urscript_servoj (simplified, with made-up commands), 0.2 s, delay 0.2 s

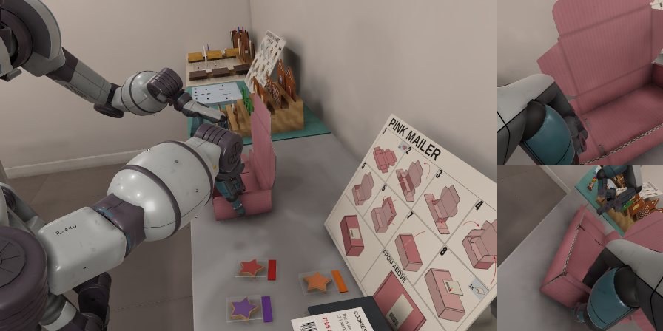R joints 57 56 -55 117 75 -55 -41, 576 -153 31, 22 -2 -98, 9 100 0, 0, tips 20 46 152, 25 70 153, 9 56 75. L joints 37 48 -38 135 27 -71 60, 544 104 78, 6 -30 -95, -99 8 -9, 0, tips 30 -55 101, 26 -63 155, 8 -54 93. Torso joints 513. Base. Camera 518 -1003 571, 10 89 -45, 99 -15 -9
right: servoj([0.9887, 0.9848, -0.9575, 2.0468, 1.3098, -0.9649, -0.7163])
right: rq_move(255)
right: set_thumb([0.020, 0.046, 0.152])
right: set_index([0.025, 0.070, 0.153])
right: set_middle([0.009, 0.056, 0.075])
left: servoj([0.6450, 0.8377, -0.6671, 2.3531, 0.4673, -1.2446, 1.0514])
left: rq_move(255)
left: set_thumb([0.030, -0.055, 0.101])
left: set_index([0.026, -0.063, 0.155])
left: set_middle([0.008, -0.054, 0.093])
set_torso([0.513])
set_base([0.000, 0.000, 0.0000])

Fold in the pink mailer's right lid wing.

right: servoj([0.9801, 0.9784, -0.9660, 2.0245, 1.3153, -0.9600, -0.7348])
right: set_thumb([0.023, 0.061, 0.148])
right: set_index([0.026, 0.060, 0.150])
right: set_middle([0.009, 0.056, 0.078])
left: servoj([0.7359, 0.8415, -0.7418, 2.2956, 0.5420, -1.0987, 0.7929])
left: set_index([0.025, -0.060, 0.154])
set_torso([0.512])
